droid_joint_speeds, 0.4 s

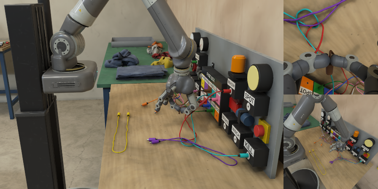R joints 13 32 -13 114 17 48 162, 523 -148 121, 5 20 -98, -75 66 10, 0, tips 0 -14 158, 30 95 177, 0 9 159, -30 95 176. Torso joints 797. Base. Camera 294 -1254 573, 6 95 -32, 100 -7 -1

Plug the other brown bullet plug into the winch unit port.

[0.13, 0.37, -0.24, -0.24, 0.85, -0.04, -0.03, 1.00, 0.000, 0.000, 0.000, 0.000, 0.000, 0.000, 0.000, 0.000, 0.000, 0.000, 0.000, 0.000, 0.000, 0.000, 0.000, 0.000]
